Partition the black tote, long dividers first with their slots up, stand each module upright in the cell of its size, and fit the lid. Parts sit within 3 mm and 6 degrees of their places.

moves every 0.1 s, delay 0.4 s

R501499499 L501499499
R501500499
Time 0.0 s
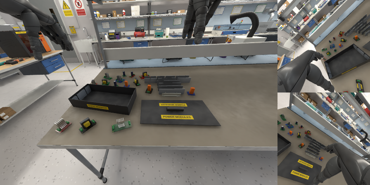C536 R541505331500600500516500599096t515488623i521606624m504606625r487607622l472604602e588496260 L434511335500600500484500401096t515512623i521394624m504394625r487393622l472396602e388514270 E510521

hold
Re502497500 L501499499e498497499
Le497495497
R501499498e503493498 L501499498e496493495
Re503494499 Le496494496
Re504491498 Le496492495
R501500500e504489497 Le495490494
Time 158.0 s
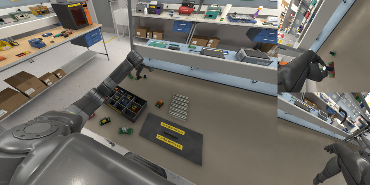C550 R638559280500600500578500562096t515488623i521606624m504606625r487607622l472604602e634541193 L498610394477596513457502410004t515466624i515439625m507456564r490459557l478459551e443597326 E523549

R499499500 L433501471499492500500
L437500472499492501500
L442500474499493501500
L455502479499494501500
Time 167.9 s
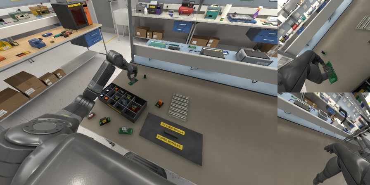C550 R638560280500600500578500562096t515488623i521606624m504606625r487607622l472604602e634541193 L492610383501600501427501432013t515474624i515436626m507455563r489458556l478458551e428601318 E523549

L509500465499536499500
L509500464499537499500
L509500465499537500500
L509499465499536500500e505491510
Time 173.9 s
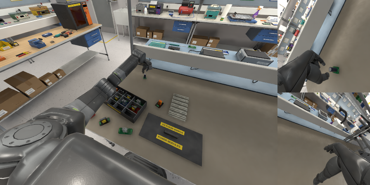C550 R638560280500600500578500562096t515488623i521606624m504606625r487607622l472604602e634541193 L516621418484597519427501432015t515474625i515432626m506457574r490460566l478461560e457586333 E523549

L498510500
L498513499
L498512499t500496500i500505500
L499509499t501494500i501507500
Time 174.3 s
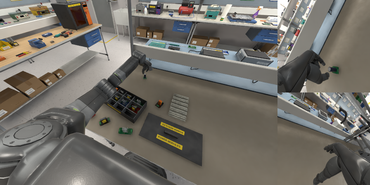C550 R638560280500600500578500562096t515488623i521606624m504606625r487607622l472604602e634541193 L516622418484597520427502431015t515474625i515432626m506457574r490460566l478461560e458587332 E523549

L498507500t500494500i501507500
L499503500t500495500i501507500
Lt500499500i500504500
Lt501495498i501507497r500500499l501500499
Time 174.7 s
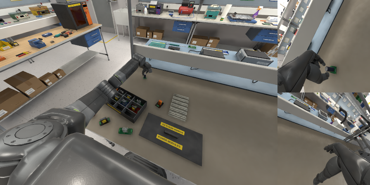C550 R638560280500600500578500562096t515488623i521606624m504606625r487607622l472604602e634541193 L516627418484597520427502431011t515472625i515435626m506457574r490460566l478461560e458588332 E523549

Lt502489496i502512495m500500497r500500497l501500497
Lt502484495i503514494
Li502513495m500500497r500500497l501500497
Lm500500497r500500497
L498498499m500500497l500500498
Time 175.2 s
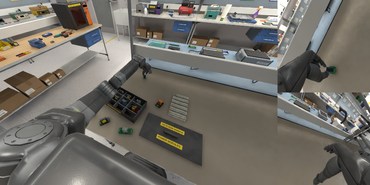C550 R638560280500600500578500562096t515488623i521606624m504606625r487607622l472604602e634541193 L516628418484597520427502432006t515470625i516441626m506457574r490460566l479461559e458589331 E523549

Lm500500497r500500497l500500498
hold
Lm500500497r500499497l500499498
hold
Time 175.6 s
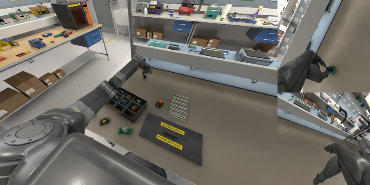C550 R638560280500600500578500562096t515488623i521606624m504606625r487607622l472604602e634541193 L516628418484597520427502432004t515468624i516441625m506456570r490460562l479461556e458589331 E523549

Lm500500497r500499498l500499498
L498494500
L498485499
L498472499m500499498r500499499l500499499
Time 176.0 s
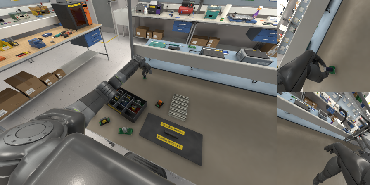C550 R638560280500600500578500562096t515488623i521606624m504606625r487607622l472604602e634541193 L516628418484597520427502432004t515468624i516441625m507456566r490460558l479460553e458589331 E523549

L498461499
L489459494500503500500
L474466484500508500500r499498499
L456479475500512501500
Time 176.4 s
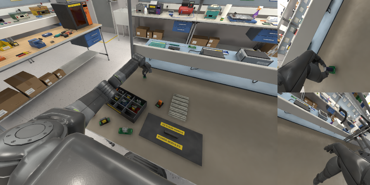C550 R638560280500600500578500562096t515488623i521606624m504606625r487607622l472604602e634541193 L516625418484597520427502432004t515468624i516441625m507456564r490459557l478459552e458588332 E523549

L446490470499516500500
L440497466499518500500
L439500465499518500500
L439501464499518501500
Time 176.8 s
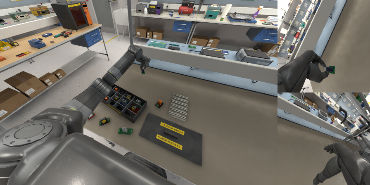C550 R638560280500600500578500562096t515488623i521606624m504606625r487607622l472604602e634541193 L509611414485596522423502436005t515468624i516441625m507455562r490457556l478458551e451586333 E523549

L439500465499518501500
L439500465499519501500
L439500465499519500500
L442500467499518500500
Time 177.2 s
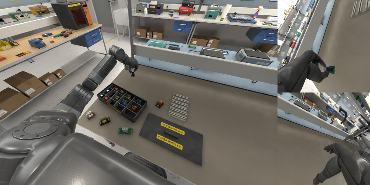C550 R638560280500600500578500562096t515488623i521606624m504606625r487607622l472604602e635541193 L488609401490596525410502456005t515468624i516441625m507455562r490457556l478458551e428590326 E523549

L448500470499515500500
L460502477499512501500
L475505486499508501500
L489506494
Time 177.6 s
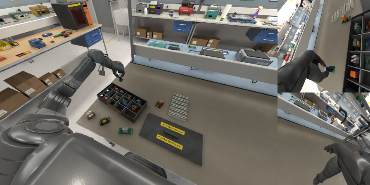C550 R638560280500600500578500562096t515488623i521606624m504606625r487607622l472604602e635541193 L464609387495596527402501480005t515468624i516441625m507455562r490457556l478458551e405587314 E523549

L496504499
L499502500
hold
hold
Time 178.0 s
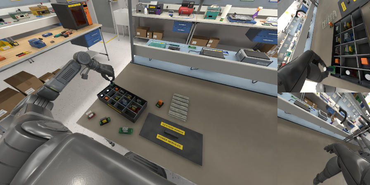C550 R638559280500600500578500562096t515488623i521606624m504606625r487607622l472604602e635541194 L451610380499596527400500494005t515468624i516441625m507455562r490457556l478458551e393582304 E523549

hold
hold
L501500500
L502500501
hold
